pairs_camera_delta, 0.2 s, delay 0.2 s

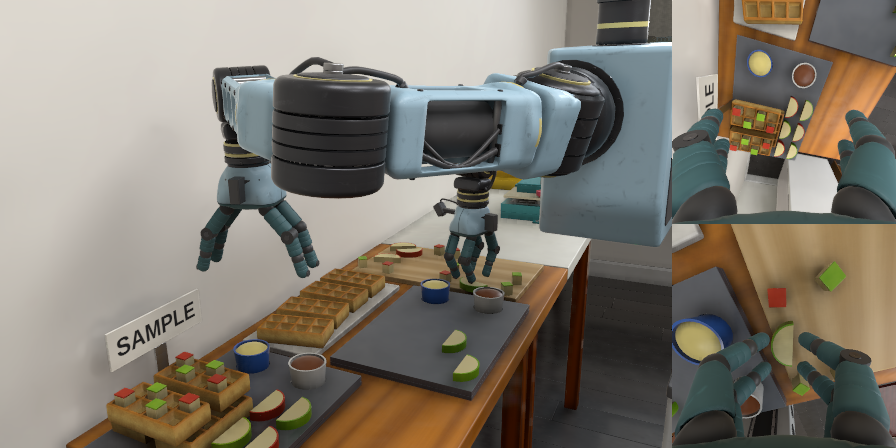R 266 92 1204, 4 96 28, 75 -21 62, 29, tips 19 -23 131, 19 23 131, -19 23 131, -19 -23 131. L -105 51 819, 5 96 28, 96 4 -29, 112, tips 19 71 128, 19 -71 128, -19 -71 128, -19 71 128. Base. Camera 1331, -4 -96 -28

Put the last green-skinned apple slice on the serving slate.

R: position x=+1 y=+20 z=+5 rotation rx=+0.0 ry=-0.1 rz=+0.2 grip=-1 thumb thumb_x=+0 thumb_y=+0 thumb_z=+0 index index_x=+0 index_y=+0 index_z=+0 middle middle_x=+0 middle_y=+0 middle_z=+1 ring ring_x=+0 ring_y=+0 ring_z=+0 | L: position x=+0 y=+0 z=+0 thumb thumb_x=+0 thumb_y=+0 thumb_z=-1 index index_x=+0 index_y=+0 index_z=+0 middle middle_x=+0 middle_y=+0 middle_z=+0 ring ring_x=+0 ring_y=+0 ring_z=-1 | base forward=+0 left=+0 turn_left=+0.0
